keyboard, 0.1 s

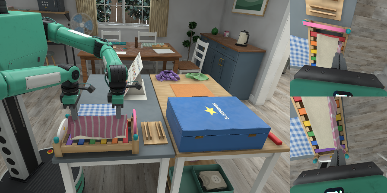R -300 483 699, 0 100 0, 10 0 -99, 3. L -104 482 715, 0 100 1, 10 1 -100, 2. Base. Camera 688, 2 47 88, 100 -4 0

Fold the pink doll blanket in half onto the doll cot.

R> d1 f3 s7 z3 L> d2 f4 s7 x2
